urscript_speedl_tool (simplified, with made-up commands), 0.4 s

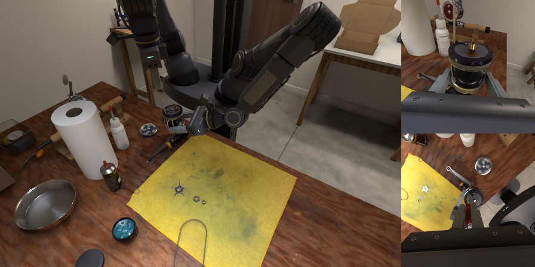R -130 352 588, 8 100 -3, -21 4 98, 11. L -89 522 606, -90 34 25, 27 0 96, 69. Base. Camera 594, 0 69 73, 100 0 0

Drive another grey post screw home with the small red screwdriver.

right: speedl(in_tool([-0.003, 0.007, 0.000, 0.01, 0.00, 2.24]), a=5)
right: rq_move(255)
left: speedl(in_tool([0.000, 0.000, 0.000, 0.00, 0.00, 0.00]), a=5)
left: rq_move(117)
set_base([0.000, 0.000, 0.000])
